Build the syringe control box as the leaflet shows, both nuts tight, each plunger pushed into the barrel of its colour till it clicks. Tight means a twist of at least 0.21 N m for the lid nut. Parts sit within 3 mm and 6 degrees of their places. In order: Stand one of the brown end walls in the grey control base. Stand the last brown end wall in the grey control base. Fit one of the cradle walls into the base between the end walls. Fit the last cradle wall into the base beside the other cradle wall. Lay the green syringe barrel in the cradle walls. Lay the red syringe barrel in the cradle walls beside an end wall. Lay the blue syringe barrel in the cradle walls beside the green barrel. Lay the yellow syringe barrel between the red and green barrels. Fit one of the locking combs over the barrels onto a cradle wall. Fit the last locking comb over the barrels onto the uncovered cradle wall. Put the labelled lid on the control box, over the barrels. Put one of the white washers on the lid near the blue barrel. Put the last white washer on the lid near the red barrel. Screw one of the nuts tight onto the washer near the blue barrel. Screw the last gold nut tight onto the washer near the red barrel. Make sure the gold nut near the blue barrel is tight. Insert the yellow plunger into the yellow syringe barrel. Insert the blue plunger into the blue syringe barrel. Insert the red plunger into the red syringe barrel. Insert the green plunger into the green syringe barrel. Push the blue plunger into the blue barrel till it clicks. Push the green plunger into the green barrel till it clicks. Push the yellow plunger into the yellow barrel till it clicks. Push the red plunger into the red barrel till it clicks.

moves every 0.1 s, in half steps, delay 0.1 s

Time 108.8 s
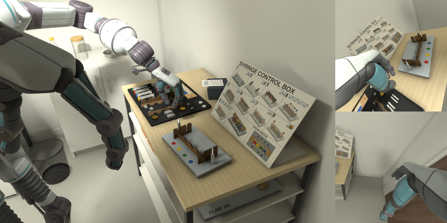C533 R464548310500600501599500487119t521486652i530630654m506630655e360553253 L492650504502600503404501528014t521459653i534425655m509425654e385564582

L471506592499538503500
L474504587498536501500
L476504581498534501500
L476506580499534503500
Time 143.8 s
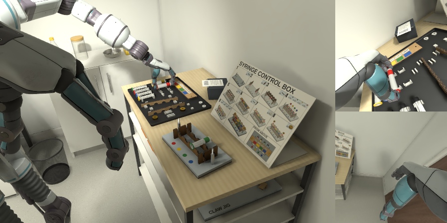C533 R464548310500600500599500487119t521486652i530630654m506630655e360554253 L481668587500600501408501460080t521493653i534391654m509392654e366545590

L506416473
L512426441498498501500t502491500
L521452415
L526480399501498502500
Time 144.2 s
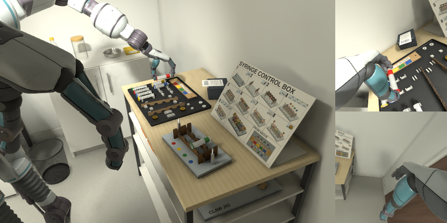C533 R464548310500600500599500487119t521486652i530630654m506630655e360554253 L482652581500600501409501459080t521493653i534391654m509392654e364535590

L530496391501498502500
L531498389500498500500
L527498390500498500500
L526496388500498500500e537578484
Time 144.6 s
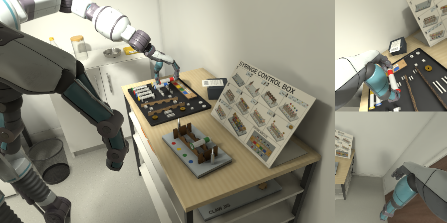C533 R464548310500600500599500487119t521486652i530630654m506630655e360554253 L488649559500600501409500458080t523493653i534391654m509392654e367546589

L526496388500498500500
L529496389500498500500
L527500390500498500500
L529498389500496500500t499491500i499506500
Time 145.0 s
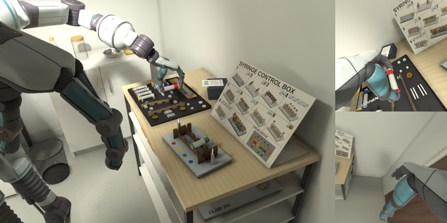C533 R464548310500600500599500487119t521486652i530630654m506630655e360553253 L494648536500600501410500456080t523493653i534391654m509392654e376563585

L527496390
L527496390502498499500e564576445
L527496390502498499500e567570440
L529496389e569568435
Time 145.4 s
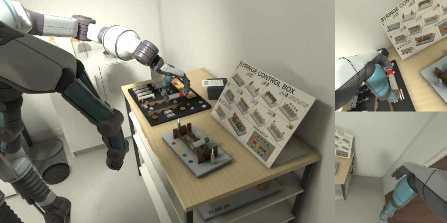C533 R464548310500600500599500487119t521486652i530630654m506630655e360553253 L499648513500600501411500454080t522493653i534392654m509392654e388581575

L527500390500498500500e567566429
L527498390500496500500e568558425
L527494390
L526500393
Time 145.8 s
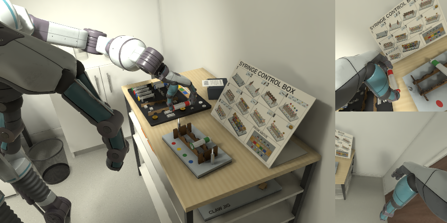C533 R464548310500600500599500487119t521486652i530630654m506630655e360554253 L505647489500600501412500452080t522493653i534392654m509392654e402594561

L521522411502498499500
L517542436
L508556466
L501556489e496516489
